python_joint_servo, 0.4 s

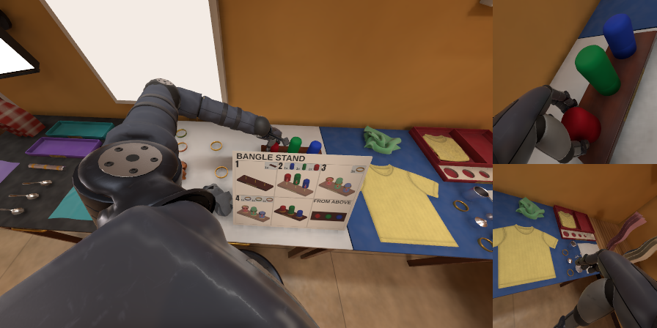R joints 64 64 -29 114 -111 99 -146, 503 -346 1182, 0 0 -100, 100 0 0, 96, tips 15 -12 123, 21 106 124, 4 106 125, -13 107 122, -28 104 102. L joints 68 62 -98 100 35 -47 72, 553 326 837, 0 0 -100, -99 -11 0, 42, tips 14 -17 124, 24 -75 126, 5 -72 125, -10 -43 56, -22 -42 51. Torso joints 733. Base. Head 45 55. Camera 101 51 1433, 41 40 -82, 71 -71 0
right.servo_j([1.120, 1.125, -0.508, 1.986, -1.931, 1.735, -2.543])
right.gripper.move(0.096)
right.move_thumb(0.015, -0.012, 0.123)
right.move_index(0.021, 0.106, 0.124)
right.move_middle(0.004, 0.106, 0.125)
right.move_ring(-0.013, 0.107, 0.122)
right.move_little(-0.028, 0.104, 0.102)
left.servo_j([1.188, 1.077, -1.708, 1.753, 0.608, -0.816, 1.255])
left.gripper.move(0.042)
left.move_thumb(0.014, -0.017, 0.124)
left.move_index(0.024, -0.075, 0.126)
left.move_middle(0.005, -0.072, 0.125)
left.move_ring(-0.010, -0.043, 0.056)
left.move_little(-0.022, -0.042, 0.051)
torso.move(0.733)
base.move(0.000, 0.000, 0.000)
head.move(0.783, 0.960)

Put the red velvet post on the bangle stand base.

right.servo_j([1.123, 1.120, -0.512, 1.981, -1.934, 1.736, -2.545])
left.servo_j([1.177, 1.063, -1.717, 1.732, 0.591, -0.800, 1.270])
left.gripper.move(0.027)
left.move_thumb(0.018, -0.049, 0.115)
left.move_index(0.021, -0.056, 0.121)
left.move_middle(0.005, -0.059, 0.121)
left.move_little(-0.021, -0.042, 0.051)
head.move(0.781, 0.960)
